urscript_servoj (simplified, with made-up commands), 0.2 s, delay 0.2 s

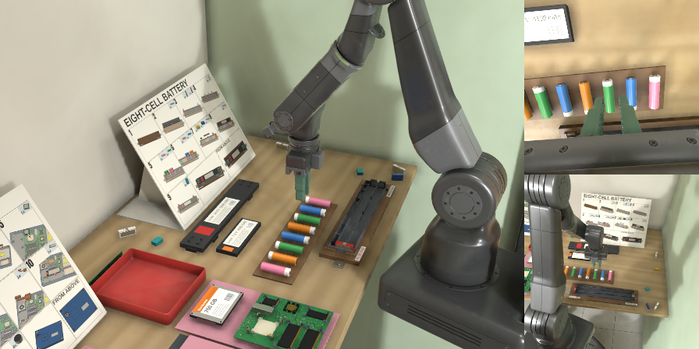R joints -9 34 107 0 38 -7, 451 -2 82, 0 0 -100, 29 -96 0, 20. Torso joints 456. Base. Camera -291 1043 842, 56 -67 -49, -77 -64 -1
servoj([-0.1650, 0.5984, 1.8756, -0.0068, 0.6690, -0.1217])
rq_move(209)
set_torso([0.456])
set_base([0.000, 0.000, 0.0000])

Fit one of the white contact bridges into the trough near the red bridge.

servoj([-0.3782, 0.6885, 1.6693, 0.0017, 0.8067, -0.0555])
set_base([0.000, 0.000, 0.0001])
